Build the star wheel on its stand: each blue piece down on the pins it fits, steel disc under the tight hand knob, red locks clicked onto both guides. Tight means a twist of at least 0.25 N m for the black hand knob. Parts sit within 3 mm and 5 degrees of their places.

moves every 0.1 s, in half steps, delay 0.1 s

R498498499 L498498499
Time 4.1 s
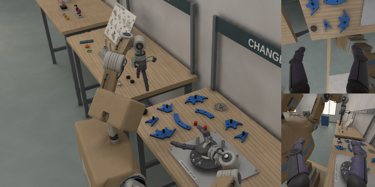C533 R532754555441507580580498559126t500426646i500574647e537743449 L486764685500600500533500406126t500575646i500426647e455704636

R496496498 L498496499
R496488498e503500499 L496490498e503494503
R496480498e503498497 L496480498e505486504
R496472498e503490497 L496472498e506476507
R498464499e503480497 L496466498e504470506
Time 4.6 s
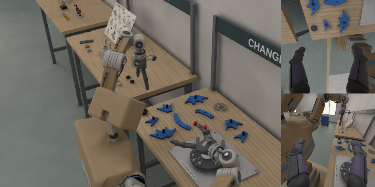C533 R532751554441507580580498559126t500426646i500574647e537743448 L486761685500600500533500406126t500575646i500426647e455702636

R498456499e503474499 L498456499e500462509
R498448499e503468499 L498448499e495458511
R496444498e503466499 L498444499e488458517
R496446498e502466501 L496446498e489458515
R498452499e502466501 L496452498e498460510
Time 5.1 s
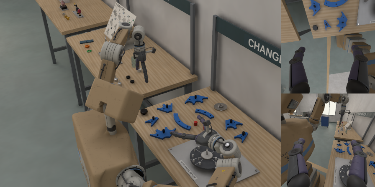C533 R532739554441507580580498559126t500426646i500574647e538736447 L486749685500600500533500406126t500575646i500426647e454692638

R498454499e504466502 L498456499e504460506
R498454499e504464502 L498456499e505458504
R498454499e502462501 L498454499e502458505
R496452498e502462501 L496452498e502458505
R496452498e502462501 L496452498e501458507
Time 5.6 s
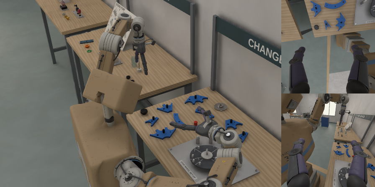C533 R532727554441507580580498559126t500426646i500574647e538726447 L486738685500600500533500406126t500575646i500426647e453681639

R498452499e503462503 L496452498e499458506
R498454499e503462503 L498456499e502460505
R497454501e503462503 L498456499e500460504
R496454498e503462503 L498454499e500458504
R496454498e504464502 L496454498e500458504
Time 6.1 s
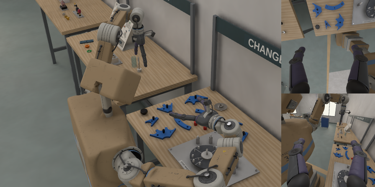C533 R532715555441507580580498559126t500426646i500574647e538716446 L486726685500600500533500406126t500575646i500426647e453670640

R496456498e504464502 L496456498e504458502
R498452499e503462503 L496454498e503458503
R498454499e503462503 L498454499e500458504
R498456499e503462503 L498456499e504458502
R496452498e504460502 L496452498e501458503
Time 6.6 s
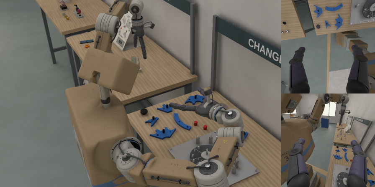C533 R532704555441507580580498559126t500426646i500574647e538706446 L486714685500600500533500406126t500575646i500426647e453658640

R496452498e504462502 L496454498e503458503
R496452498e503462503 L496452498e500458504
R498454499e503462503 L496454498e502458505
R498454499e503462503 L496454498e503458503
R496456498e504466502 L498458499e504460502
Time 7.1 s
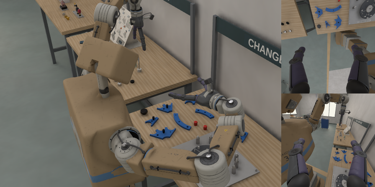C533 R533692555441507580580498559126t500426646i500574647e538696446 L486703685500600500533500406126t500575646i500426647e453647640

R496454498e504466502 L499456497e504460502
R496454498e504464502 L497454497e504458502
R496460498e504466502 L496460498e512458499
R496468498e504470502 L496470498e518462493
R498476499e503480503 L496478498e515474496
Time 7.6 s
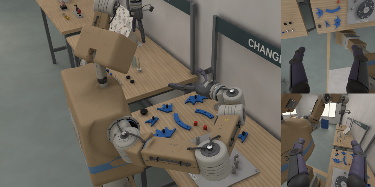C533 R532682555441507580580498559126t500426646i500574647e539687446 L486692685500600500533500406126t500575646i500426647e454636640

R498486499e505494504 L496486498e506488501
Re503502503
hold
hold
hold
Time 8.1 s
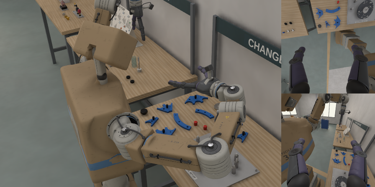C533 R533680555441507580580498559126t500426646i500574647e539684446 L486690685500600500533500406126t500575646i500426647e455632639

hold
hold
L496500500501500503500
L494504504504502506500
L491508509505504513500
L492510514506506520500e526510501
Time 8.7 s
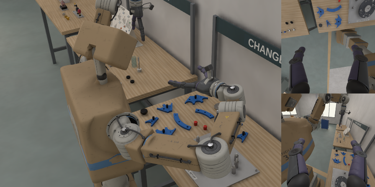C533 R532680555441507580580498559126t500426646i500574647e539684446 L486691686497600501532502405126t500575646i500426647e456632638

L488514517507508527500e532512497
L486516518509512533500e544516494
L483514519509512539500e551524494
L483514519508514545500e558530493
R496496498 L485512515505516553500e563538491
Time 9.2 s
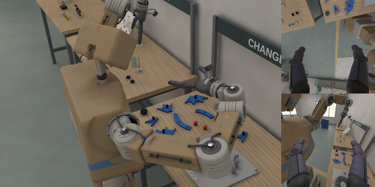C533 R533680555441507580580498559126t500426646i500574647e539684446 L482695691470595509521516404126t500575646i500426647e465636637

L485510509501516557500e569546487
L487508501496512562500e573554484
L491506491496508564500e575564483
L498510479496500564500e574574483
L502514470502488560500e571582484
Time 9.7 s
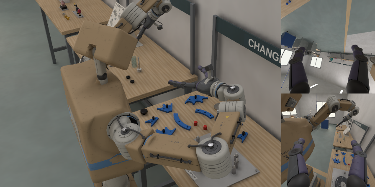C533 R533680555441507580580498559126t500426646i500574647e539684446 L479697692426566514500520402126t500575646i500426647e482648633

L504522467517474551500e563588487
L499534467542458543500e557594490
L493542473571448532500e545592496
L483546484602442526500e537594501
L474548495632440524500e528592506
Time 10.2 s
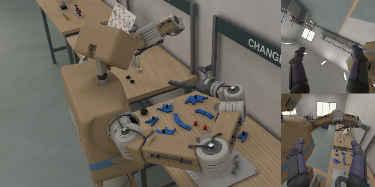C533 R533680554441507580580498559126t500426646i500574647e539684446 L479704684405531499519556420126t500575646i500426647e498669629

L466542507650446523500e519582511
L460534515659454523500
L457524518664460525500
L456514520665466528500
L452506524670474532500e501580513
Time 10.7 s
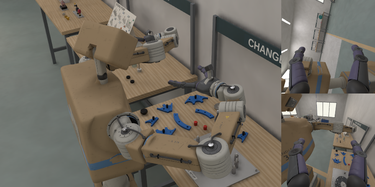C533 R532680554441507580580498559126t500426646i500574647e539684445 L470713686403521491514585550126t500575646i500426647e503690629

L445492530676484537500
L431470537686494548500
L419434543682510568500
L423390544652524592500
L450352534611530613500
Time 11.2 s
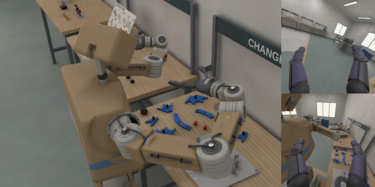C533 R533680554441507580580498559126t500426646i500574647e539684446 L454704696401486498506448585126t500575646i500426647e500713635

L502334516571522630500
L564348494546512637500
L626388478537512642500
L673452470528522644500
L700526474513534646500e367574528
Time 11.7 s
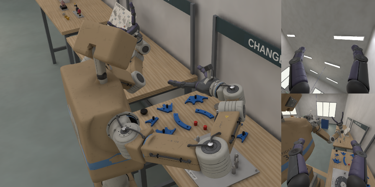C533 R532680555441507580580498559126t500426646i500574647e539684446 L470668696469407482583464543126t500575646i500426647e476743651

L703598483494546646500e371566510
L677658496468554639500e377554495
L647704504445554633500e384544485
L604728507428544621500e392534478
L563738506418532610500e400526475
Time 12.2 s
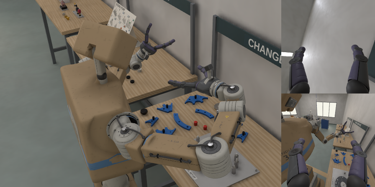C533 R532680555441507580580498559126t500426646i500574647e539684446 L518704693571431487569572492126t500575646i500426647e445758653

L525740503413518601500e404516475
L494738495414506593500e408508474
L464722488419494584500e417500476
L441704485424486578500e424496479
L427682483430480569500e433492483
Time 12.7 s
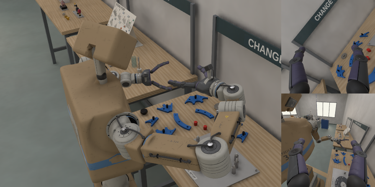C533 R532680555441507580580498559126t500426646i500574647e539684446 L520766693600505504500569427126t500575646i500426647e420763646

L423654485436474559500e441488489
L431620489446470548500e452486494
L442592494455468537500e466486498
L457566498464468528500e477488503
L466550502469468521500e482490505
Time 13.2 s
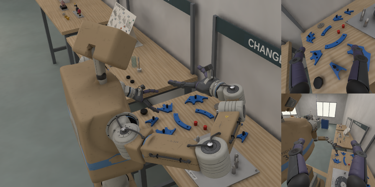C533 R532680555441507580580498559126t500426646i500574647e539684446 L503802691585551512500523403126t500575646i500426647e405760643

L476534505474472515500e490494509
L484524506479476508500e494494508
L487518505484480506500e497494507
L489512504487482505500e498496505
L492508503489486504500e499498506
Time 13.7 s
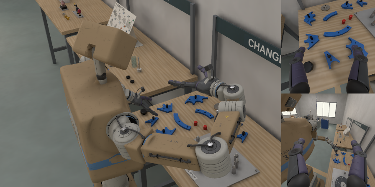C533 R532680555441507580580498559126t500426646i500574647e539684446 L497811692576563518521504402126t500575646i500426647e402758644

L496504500495490502500e500498504
L497500501
hold
L498496499500500500500
hold
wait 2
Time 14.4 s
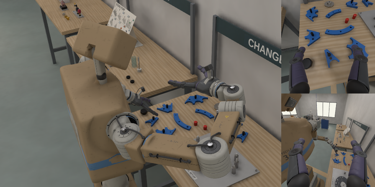C533 R532680555441507580580498559126t500426646i500574647e539684446 L497812693574564520527500404126t500575646i500426647e401757645

hold
L497496497
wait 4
L498498499t500495500i500506500
L498502499t500488500i500512500
L498504499t500488500i500511500
L499504497t500490500i500511500
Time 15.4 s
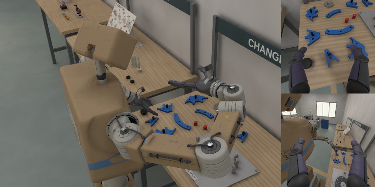C533 R532680555441507580580498559126t500426646i500574647e539684446 L497812693574564520526500404119t500569646i500433647e401757645

L499504497t500493500i500511500
L498504499t500495500i500511500
L498504499t500495500i500511500
L498504499t500494500i500511500
L499504497t500493500i500511500
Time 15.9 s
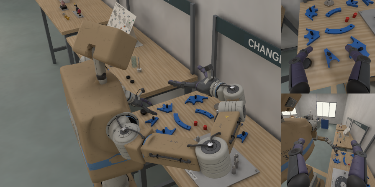C533 R532680555441507580580498559126t500426646i500574647e539684446 L497814693574564520527500404089t500556646i500450647e402757645

L499504497t500492500i500511500
L498504499t500492500i500512500
L498504499t500492500i500512500
L498504499t500492500i500512500
L499504497t500492500i500512500
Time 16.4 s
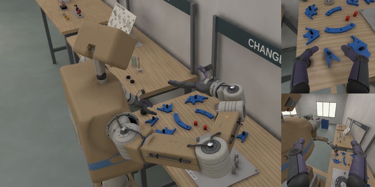C533 R532680555441507580580498559126t500426646i500574647e539684446 L497816693574564520526500404061t500544646i500467647e403758644

L496504498t500489500i500506500
L496504498t500488500i500505500
L498504499t500487500
L499504497t500495498i500510497
L498504499t500480492i500531486
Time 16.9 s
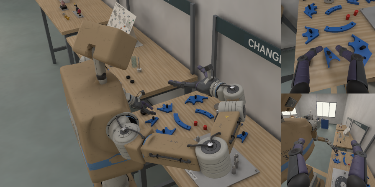C533 R532680555441507580580498559126t500426646i500574647e539684446 L497818693574564520526500404033t500527647i500478647e403758644

L498504499t500491498i500511497
L498504499t500482494i500519491
L499504497t500508504i500481507
L499504497
L499502497i500483506
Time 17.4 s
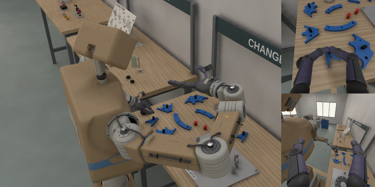C533 R532680555441507580580498559126t500426646i500574647e539684446 L497820693574564520527500404000t500512642i500496641e404759644

L498502499
hold
hold
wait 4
L495514496
L494528493t500494500i500505500
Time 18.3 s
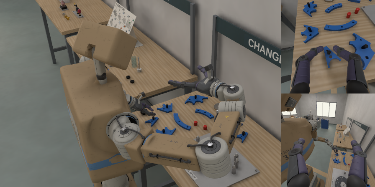C533 R532680555441507580580498559126t500426646i500574647e539684446 L497821693574564520526500404025t500521646i500480647e404759644

L496534494t500490500
L497534497t500495500i500505500
L497524497498500499500t500495500i500505500
L498512499t500499500i500501500
L498504499t500494498i500509497
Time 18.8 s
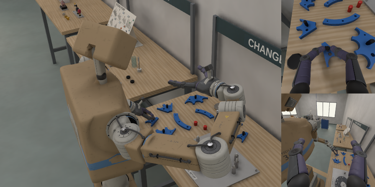C533 R532680555441507580580498559126t500426646i500574647e539684446 L496829692574564520526500404012t500514646i500485647e407760643

Lt500487494i500520491
Lt500485493i500522489
Li500520490
L499494497t500485493i500521490
L502476490i500522490
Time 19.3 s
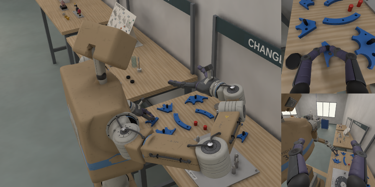C533 R532680555441507580580498559126t500426646i500574647e539684446 L496830692574564520526499404007t500511645i500488646e408761643

L509458480t500484493i500522489
L523446453501504498500i500523488
L536444429501508498500t500484492i500524488
L544452412500510500500t500482491i500527486
L547462405500508500500t500480489i500529484
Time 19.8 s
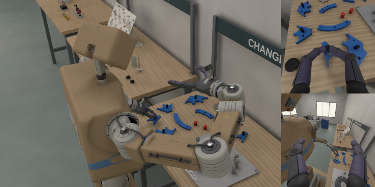C533 R532680555441507580580498559126t500426646i500574647e539684446 L501820683575564518524500403007t500511645i500488646e404761638

L550470402500508500500t500480490
L551474400500510500500
L550478402501510498500
L551480400499510497500e525516459
L549484399498510499500e530514458
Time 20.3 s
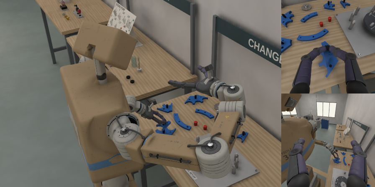C533 R533680555441507580580498559126t500426646i500574647e539684446 L513813658575564513516500401006t500510645i500488646e407765627

L548486403500510500500e533514456
L551488400500510500500
L550490402500510500500
L551490400500510500500
L549492401500510500500
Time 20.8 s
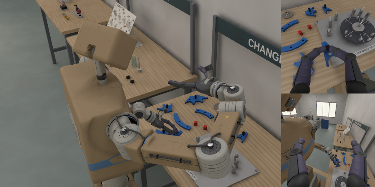C533 R533680554441507580580498559126t500426646i500574647e539684446 L527810632576564506508500400006t500510645i500488646e416768614

L548494403499510497500
L548498403498510499500
L550498402500508500500e551498464
L548500403500508500500e552500486
L541504418500508500500e548500502
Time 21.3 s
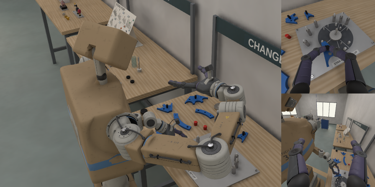C533 R533680554441507580580498559126t500426646i500574647e539684446 L540810606576564499499499400006t500510645i500488646e427769602

L528508442500506500500e540502514
L513512471e525502513
L502514490
L496508498
hold
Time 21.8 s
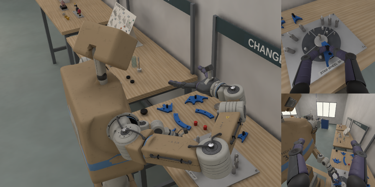C533 R533680554441507580580498559126t500426646i500574647e539684446 L547813592576564496495500400006t500510645i500488646e434769603

hold
hold
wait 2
L498496504
L498498505
hold
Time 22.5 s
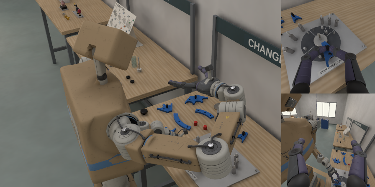C533 R533680554441507580580498559126t500426646i500574647e539684446 L547813592576564496495499400006t500510645i500488646e434769603

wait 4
L497496501
hold
hold
hold
L496500500
L492502499497500501500
L491506500
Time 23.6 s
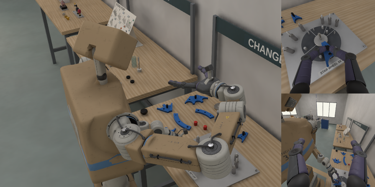C533 R533680554441507580580498559126t500426646i500574647e539684446 L546813592576565496495499400006t500510645i500488646e434769604

L495508502497502501500
L497508501
L497508501
L497508501
L497508501
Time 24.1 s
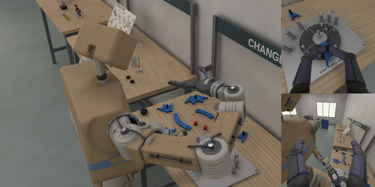C533 R533680554441507580580498559126t500426646i500574647e539684446 L546816592576565494494498400006t500510645i500488646e434769604

L497508501
L497508501
L497506501
L497502501
hold
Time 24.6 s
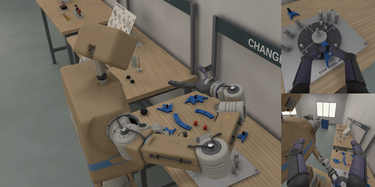C533 R532680554441507580580498559126t500426646i500574647e539684446 L546818592576565494494498400006t500510645i500488646e434769604

hold
Lt500490496i500515494
L497498501t500499500i500501500
L497496501t500502500i500498500
L497492503t500504500i500496500
L493476506t500509500i500493500
L486460511t500509500i500493500
L470448528500504500500t500506500i500496500
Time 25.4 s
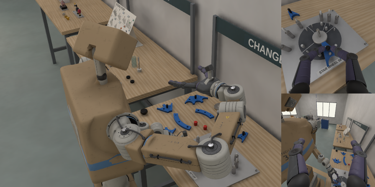C533 R533680554441507580580498559126t500426646i500574647e539684446 L545816593576565494494498400016t500516646i500483646e434769604

L450446548502508501500t500502500
L437456562502510501500
L430472567502510501500e442498557
L430488569502512501500
L430500569501512503500
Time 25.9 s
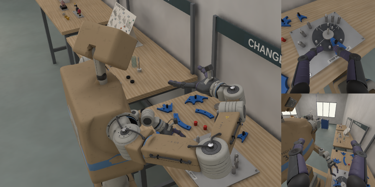C533 R532680554441507580580498559126t500426646i500574647e539684446 L534805604575566490488499401026t500522646i500479646e421769612

L440514556501510503500
L454520543502508501500
L474520523
L487516510
hold
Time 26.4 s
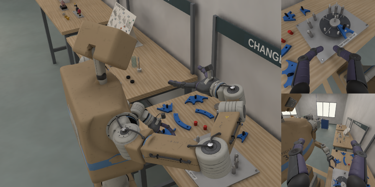C533 R532680554441507580580498559126t500426646i500574647e539684446 L521809617573567486481500402026t500522646i500479646e411767625

L497502501
hold
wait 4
L498498499
hold
L498498499
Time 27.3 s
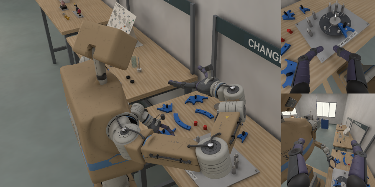C533 R533680554441507580580498559126t500426646i500574647e539684446 L520810618573567486481500402026t500522646i500479646e411767625

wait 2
B500502497
B499507488
B498515474
B498523461
B497531448
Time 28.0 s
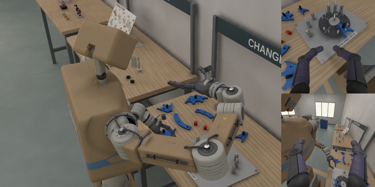C533 R532680553444507582582498557126t500426646i500574647e534684446 L522810617573567483477500403026t500522646i500479646e412767629

B497537438
B497541430
B497545425
B497547422
B497547421
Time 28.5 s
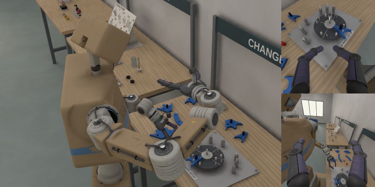C533 R524680554464507593593498537126t500426646i500574647e502684447 L528810618567567468456500410026t500522646i500479646e424767653

B497544424
B497541431
B497538436
B498531448
B498524459
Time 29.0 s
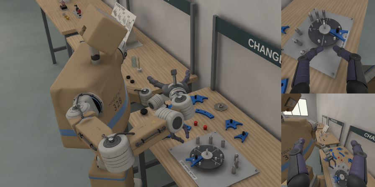C533 R515680556489507599599498511126t500426646i500574647e467684458 L536810616556567451434500425026t500522646i500479646e445767677

B498516473
B499508487
hold
hold
hold
